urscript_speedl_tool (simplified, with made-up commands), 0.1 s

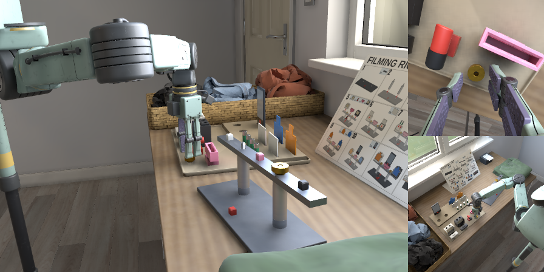R -60 332 987, -1 100 0, 53 0 -85, 41. Base. Camera 376, -1 29 96, 100 5 0

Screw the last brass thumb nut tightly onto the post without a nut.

speedl(in_tool([0.010, -0.004, 0.049, 0.00, 0.00, 0.09]), a=5)
rq_move(168)
set_base([0.000, 0.000, 0.00])
